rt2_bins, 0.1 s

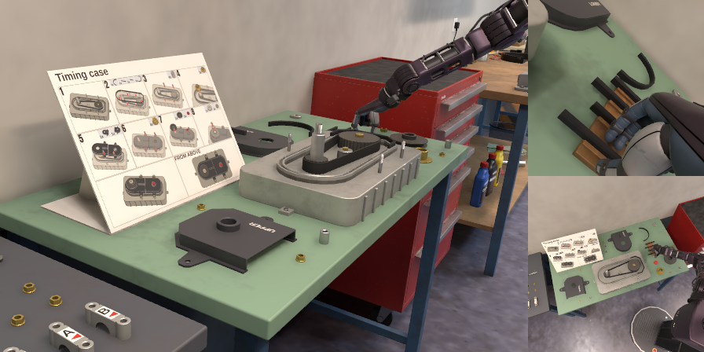R 348 -543 26, -1 0 -100, 72 -70 0, 18, tips 13 24 105, 20 54 105, 5 55 105, -9 34 56, -18 33 50. Base. Camera 1012 963 455, -23 -91 -33, -97 22 7

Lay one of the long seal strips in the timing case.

0 127 128 128 128 128 128 199 128 128 128 128 128 128 128 128 128 128 128 128 128 128 128 128 128 128
